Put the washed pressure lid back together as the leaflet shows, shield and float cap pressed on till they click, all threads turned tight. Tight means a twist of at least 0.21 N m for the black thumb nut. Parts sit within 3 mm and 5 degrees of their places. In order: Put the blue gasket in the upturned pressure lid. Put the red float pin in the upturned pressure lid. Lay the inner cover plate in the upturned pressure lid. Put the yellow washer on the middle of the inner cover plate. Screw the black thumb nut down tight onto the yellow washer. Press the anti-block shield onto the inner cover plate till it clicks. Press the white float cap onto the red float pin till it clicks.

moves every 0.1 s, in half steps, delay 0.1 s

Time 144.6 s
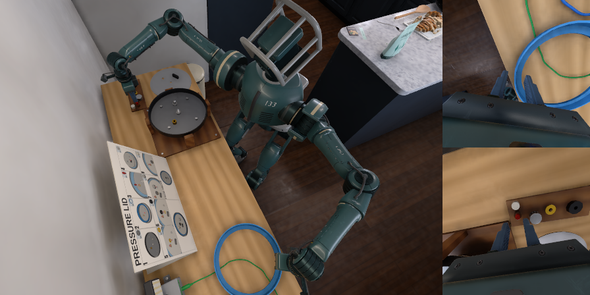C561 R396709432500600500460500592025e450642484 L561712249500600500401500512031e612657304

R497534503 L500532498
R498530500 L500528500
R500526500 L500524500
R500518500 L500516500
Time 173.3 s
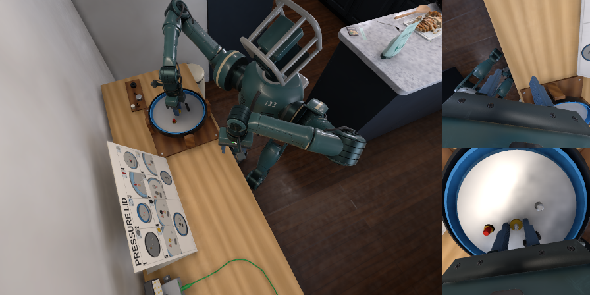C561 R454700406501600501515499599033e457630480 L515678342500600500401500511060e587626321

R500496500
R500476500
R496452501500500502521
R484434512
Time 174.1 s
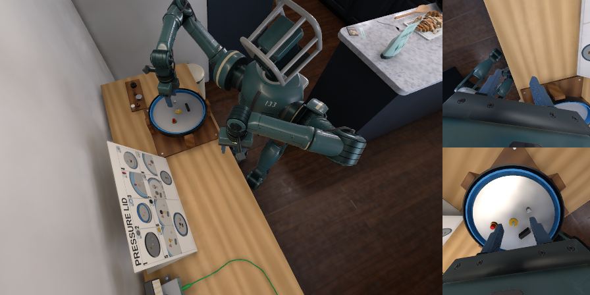C561 R447685411500600500513500599056e459631486 L515678342500600500401500511060e587626321

R418502570502492500500
R418502570500494502500
R416502570500494502500
R418502570502492501500
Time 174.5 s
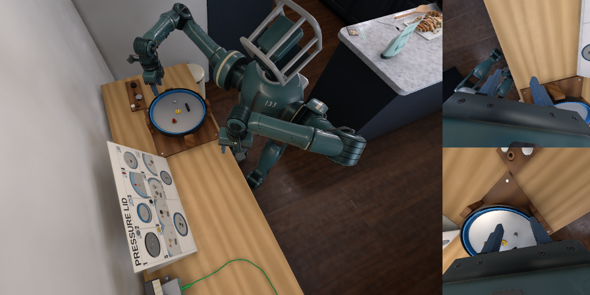C561 R429684427500600500508500600056e456644496 L515678342500600500401500511060e587626321

R418502570502492501500e504516516
R416502570500494502500e513492509
R415500572500494502500e509488502
R415500572502492501500
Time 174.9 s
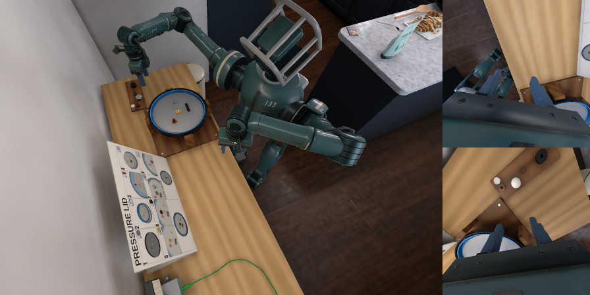C561 R412685442501600500503500600056e457648499 L515678342500600500401500511060e587626321

R416502570502492501500
R416506570500494502500
R420516569500492502500
R433544556502490501500
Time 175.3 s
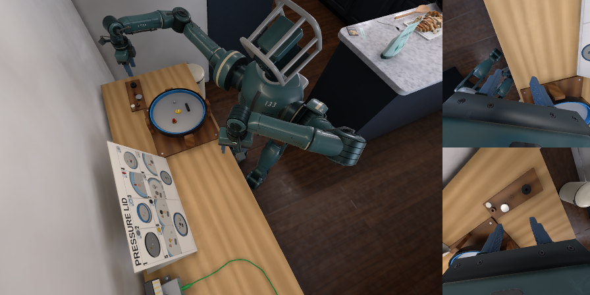C561 R394685457501600500498500600056e455648497 L515678342500600500401500511060e587626321

R452572539502490501500
R472592519500490502500
R491596506500490502500
R500578498
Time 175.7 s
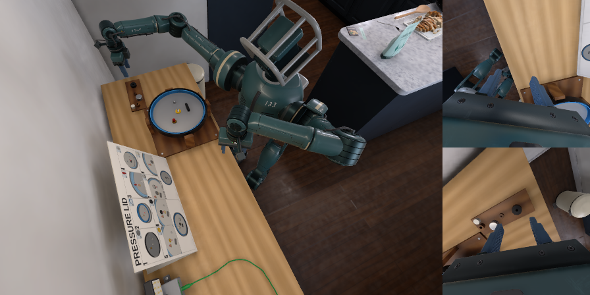C561 R384699466501600500490500600056e452654497 L515678342500600500401500511060e587626321

R500556498
R500528498
hold
R500500500
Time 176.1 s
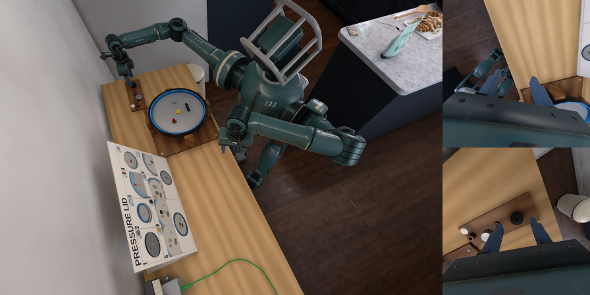C561 R384711466500600501488499599056e451660499 L515678342500600500401500511060e587626321

hold
R500502500500500500486
R500518502
R501536504
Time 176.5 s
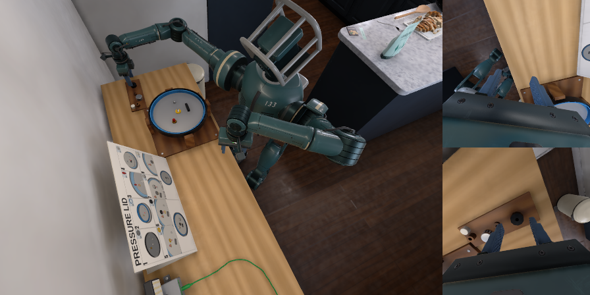C561 R384712466500600501488499599050e451660499 L515678342500600500401500511060e587626321

R500542502
R500536500
R500524500
R500512500
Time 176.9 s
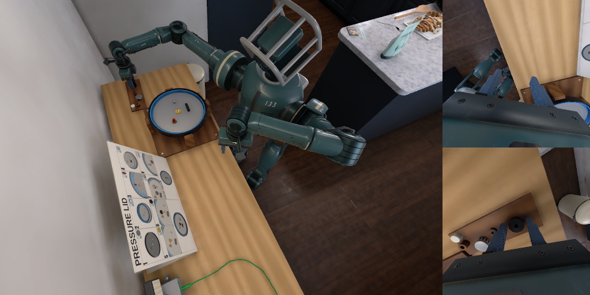C561 R384720467500600501488499599042e451665500 L515678342500600500401500511060e587626321

hold
hold
R500500500500500502460
R500500500500500502460
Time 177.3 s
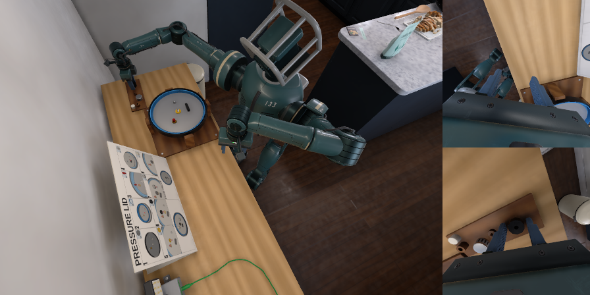C561 R384721467500600501488499599042e451665500 L515678342500600500401500511060e587626321

R500500500500500500460
R500500500500500500467
hold
hold
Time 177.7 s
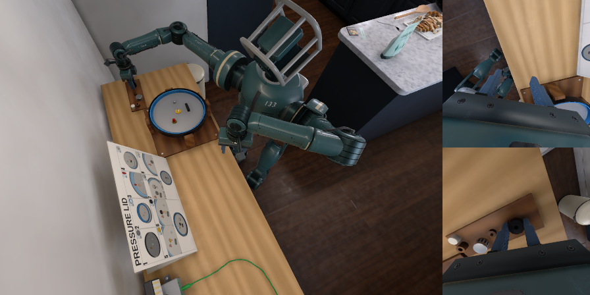C561 R384721467499600501488499599030e451666501 L515678342500600500401500511060e587626321

hold
hold
R500478500
R500450502500498498500
R500422502
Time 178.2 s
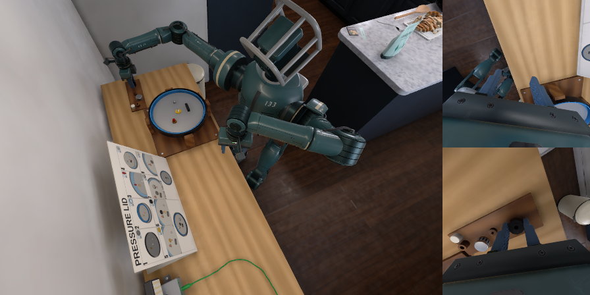C561 R384718467499600501488499599030e451665501 L515678342500600500401500511060e587626321

R500406502500498500500
R502394501500496500500
R507392496
R522402482500494500500
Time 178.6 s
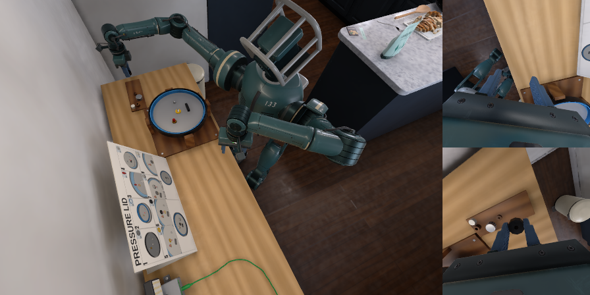C561 R384697467500600500485500599030e452655498 L515678342500600500401500511060e587626321

R541418465500492500500
R561446448500490500500
R574474434500488500500e513498518
R583492428500488498500
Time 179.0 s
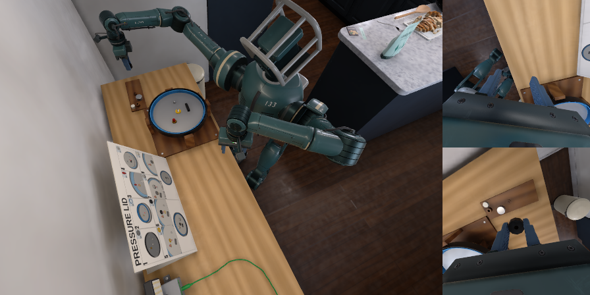C561 R394682458499600501479499598030e455646497 L515678342500600500401500511060e587626321

R583500428500488498500
R585502428500488498500
R583502426500488498500
R583502426500488498500
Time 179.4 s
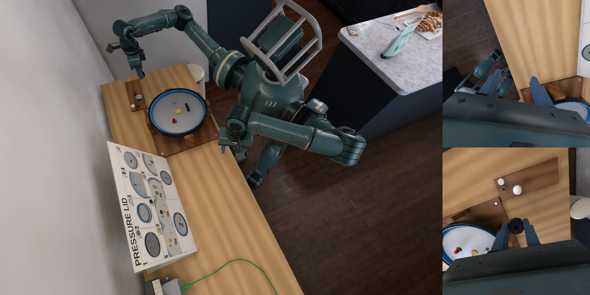C561 R412681442500600501470499596030e457646499 L515678342500600500401500511060e587626321

R583502428500488498500
R583502428498490499500
R583502428498490499500
R581500429498488499500
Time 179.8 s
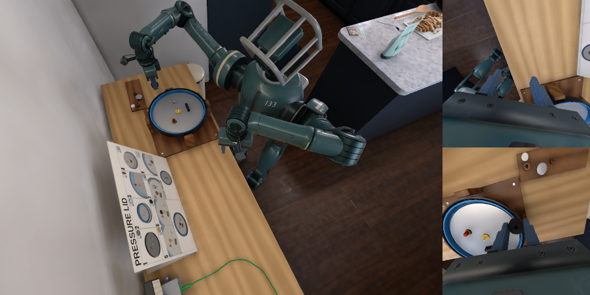C561 R430681427500600501462499593030e459640496 L515678342500600500401500511060e587626321

R581500429500488498500
R578502431500490498500
R573502435498490499500
R555500449498492499500
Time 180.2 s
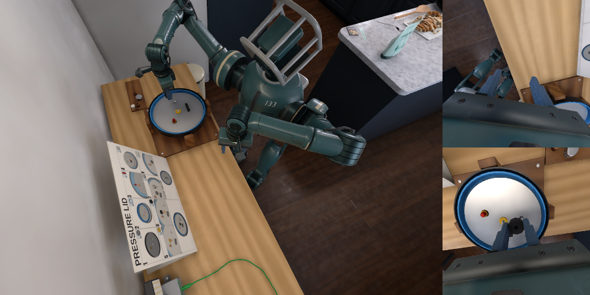C561 R447682412500600502455498589030e460630487 L515678342500600500401500511060e587625321

R537500466
R518502481498498499500
hold
hold
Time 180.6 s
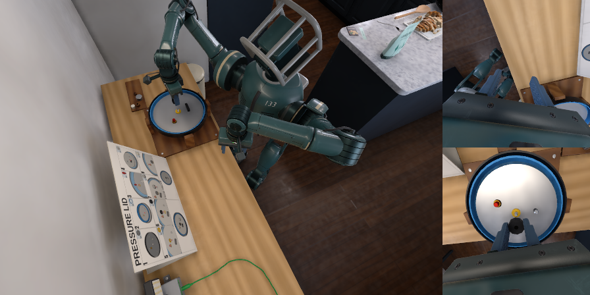C561 R454682405500600500452500588030e462625481 L515678342500600500401500511060e587625321

R500500500
R500502500
R500518500
R500536500
R500546500
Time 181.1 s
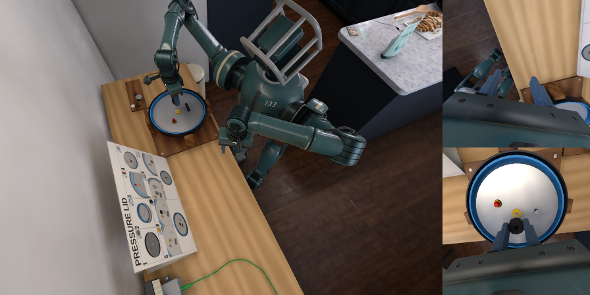C561 R454683405500600500452500588030e461626481 L515678342500600500401500511060e587626321

R500546500
R500536500
R500526500
R500522500
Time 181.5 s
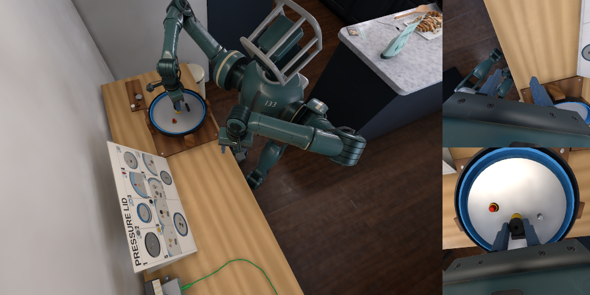C561 R454692405501600500452500588030e459628481 L515678342500600500401500511060e587626321

R500522500500502500500
R500514500500516500500
R500506500500536500500
R500504500500568500500
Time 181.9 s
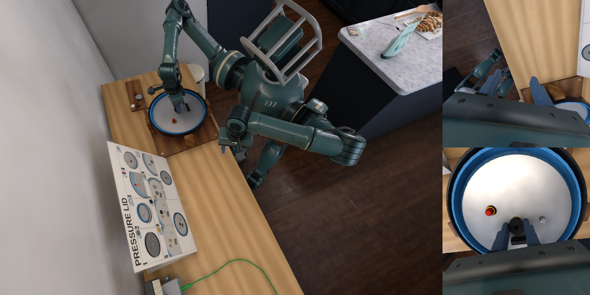C561 R454696405500600500456500590030e458628480 L515678342500600500401500511060e587625321

R500504500500594500500e517482494
R500504500500608500500e507494496
R500504500500610498500e501500498
R500504500500610498500e500500498
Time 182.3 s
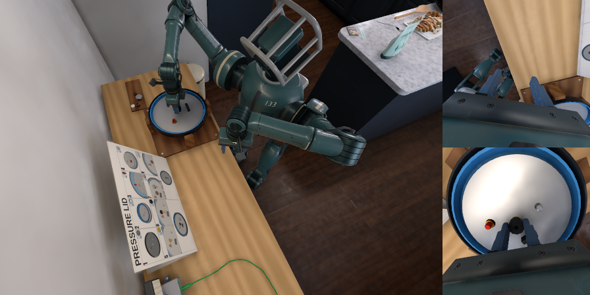C561 R454696406500600500516500599030e461625479 L515678342500600500401500511060e587626321

R500504498502610500500e497500497
R500504498500610498500e500500498
R500504498500610498500e500500498
R500504498500610498500e496504499
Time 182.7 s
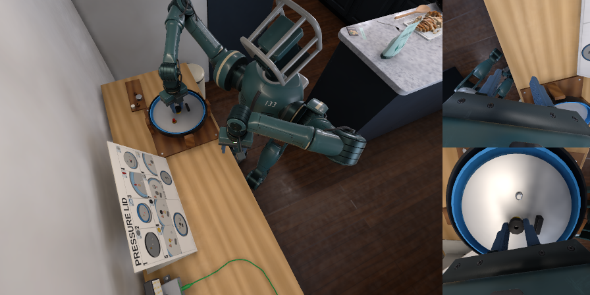C561 R454696406500600500582500558030e461625479 L515678342500600500401500511060e587626321

R500502498500610498500e494506499
R500502498500610498500e500500498
R500502498500612498500e500500498
R500502498500610498500e498504500
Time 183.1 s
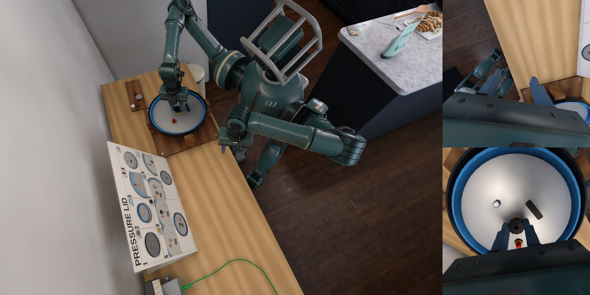C561 R454696406499600501598501481030e461625479 L515678342500600500401500511060e587626321

R500502498500610498500e498504500
R498502499500610498500e498502500
R498502499500610498500e498500500
R498502499500610498500e498500500
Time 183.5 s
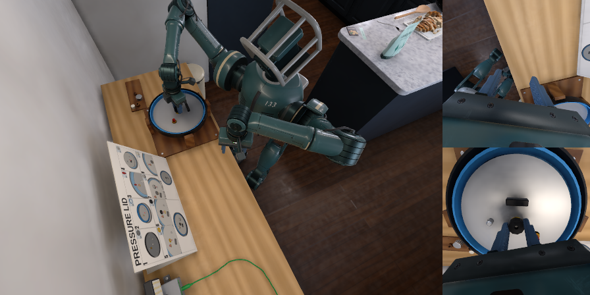C561 R454696406499600501554501416030e461625479 L515678342500600500401500511060e587626321

R498502500498612499500e499502502
R498502500498612499500e497506503
R500502500498610499500e500502502
R500502500498610499500e502500501
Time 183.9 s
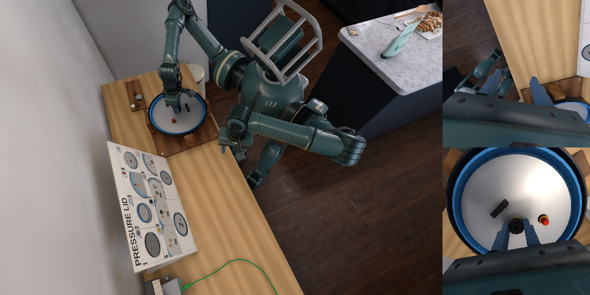C561 R454696405500600501477501403030e461625479 L515678342500600500401500511060e587626321

R500502500498610499500e500500502
R500502500498610500500e506496501
R500502500498602500500
R500502502498566500500
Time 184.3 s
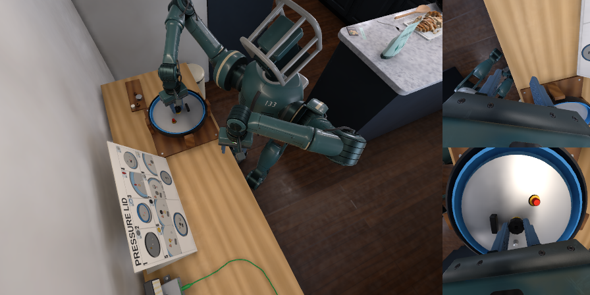C561 R454697405500600501414501449030e462624478 L515678342500600500401500511060e587626321

hold
hold
hold
R500502502500500500510
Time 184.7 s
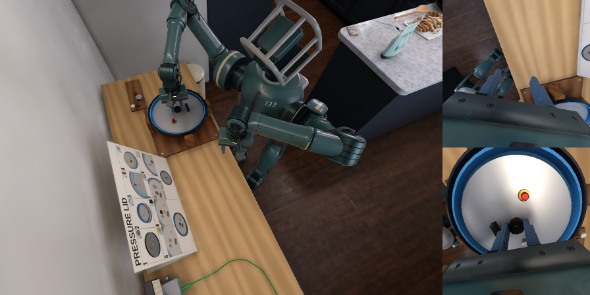C561 R454697405500600501403500476030e465621477 L515678342500600500401500511060e587626321

hold
hold
hold
R500498498498490500500
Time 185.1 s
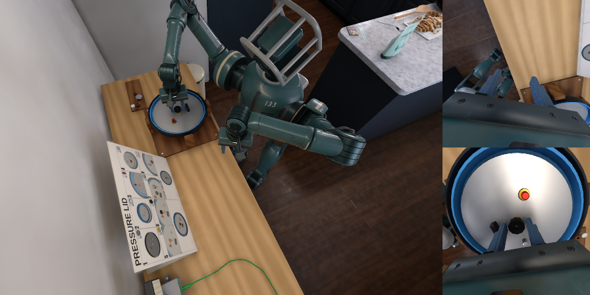C561 R454697406500600501403501476040e465621477 L515678342500600500401500511060e587626321

R500498498498474500500
R500498500500448500500
R500500500500418500500e469532510
R500500500500396500500
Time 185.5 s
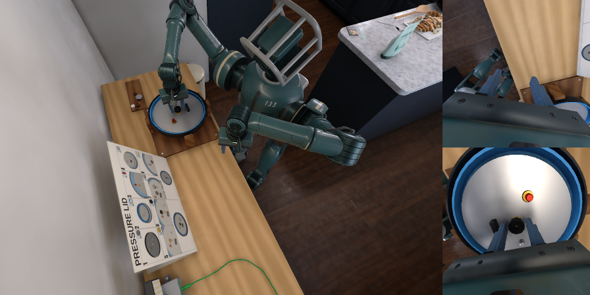C561 R454696405500600500410500457040e463623478 L515678342500600500401500511060e587626321

R500500500500390500500
R500500500500390500500
R500500500498390500500
R500500500498390500500e477534506
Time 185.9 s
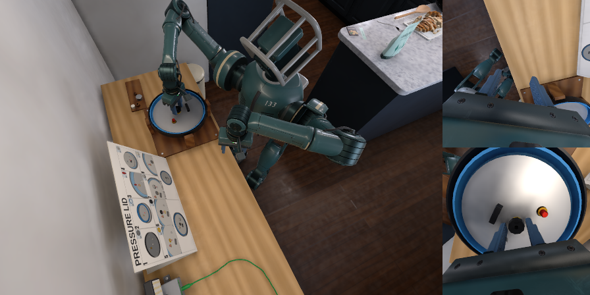C561 R454696405500600501467501406040e456631480 L515678342500600500401500511060e587626321

R500500500500390502500
R500500500500388502500
R500500500500388500500
R500502500500388500500e482526500
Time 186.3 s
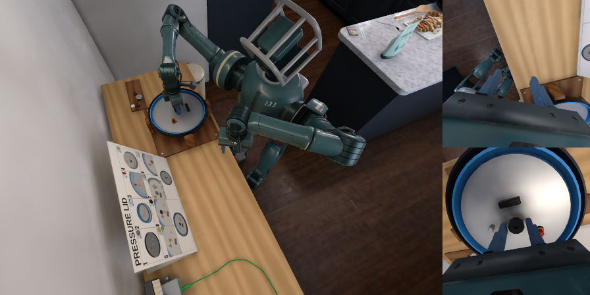C561 R454696405500600501546501411040e452636481 L515678342500600500401500511060e587626321

R500500500500390500500
R500500500500390500500
R500500498500390500500
R500500500500390500500e487522499
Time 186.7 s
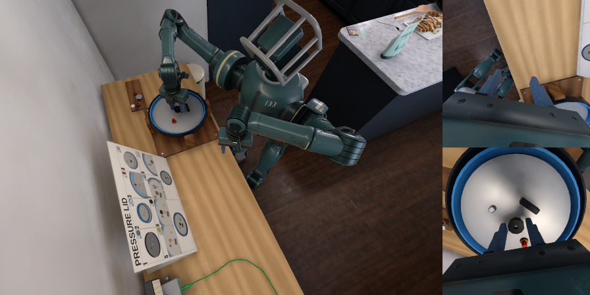C561 R454696405500600501597500474040e449641481 L515678342500600500401500511060e587626321

R500500500500390500500
R500500500500390500500
R500500500500388500500
R500500500500388500500
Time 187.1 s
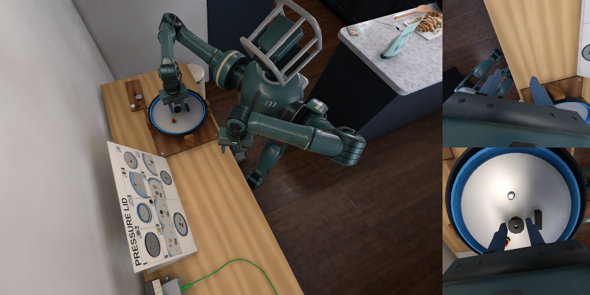C561 R454696405500600501585499553040e447645480 L515678342500600500401500511060e587626321

R500500500500390500500e492516500
R500500500500390500500
R500500500500388500500
R500500500500388500500e493514498
